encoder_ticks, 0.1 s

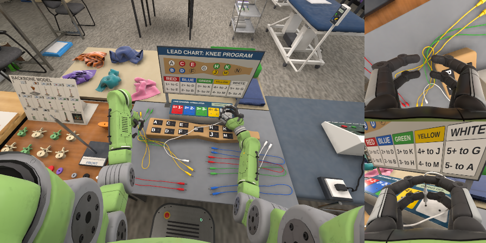R joints 13 13 -10 79 111 -45 0, 684 -180 889, 91 42 0, 42 -91 0, 0, tips 19 -7 133, 18 4 133, -18 10 131, -18 -10 131. L joints 15 -10 60 59 127 139 -90, 491 310 854, 0 0 -100, 93 -38 0, 19, tips 18 18 130, 18 -17 130, -18 -17 130, -18 17 130. Torso joints 706. Base. Camera 105 8 1542, 57 6 -82, 11 -99 0
2199,2201,1939,2946,3312,1535,2046,0,19,-7,133,18,4,133,-18,10,131,-18,-10,131,2223,1935,2726,2716,3494,3624,1019,19,18,18,130,18,-17,130,-18,-17,130,-18,17,130,706,0,0,2048

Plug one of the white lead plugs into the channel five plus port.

2199,2204,1936,2940,3320,1534,2036,0,19,5,124,18,-13,120,-18,-5,122,-18,5,122,2223,1935,2726,2716,3494,3624,1019,19,18,18,131,18,-18,130,-18,-18,130,-18,18,130,706,0,0,2048
